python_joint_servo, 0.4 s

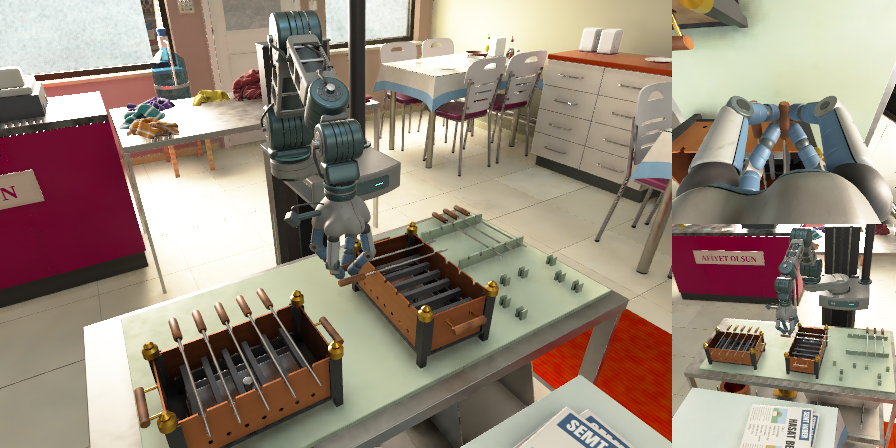R joints 67 -58 25 102 -1 53 -141, 514 -215 119, 0 1 -100, -67 74 0, 19, tips 0 -18 156, 19 0 156, 0 19 156, -18 0 156. Torso joints 571. Base. Camera 1155 -561 623, -78 40 -49, 48 88 -3
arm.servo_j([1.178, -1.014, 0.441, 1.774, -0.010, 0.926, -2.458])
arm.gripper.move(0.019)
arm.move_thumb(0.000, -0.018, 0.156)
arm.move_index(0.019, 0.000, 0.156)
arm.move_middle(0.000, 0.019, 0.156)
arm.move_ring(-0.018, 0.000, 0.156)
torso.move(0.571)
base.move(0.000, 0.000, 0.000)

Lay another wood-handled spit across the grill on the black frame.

arm.servo_j([1.179, -1.015, 0.443, 1.778, -0.011, 0.918, -2.456])
arm.gripper.move(0.005)
arm.move_thumb(0.000, -0.017, 0.155)
arm.move_index(0.016, 0.000, 0.155)
arm.move_middle(0.000, 0.017, 0.154)
arm.move_ring(-0.016, 0.000, 0.155)
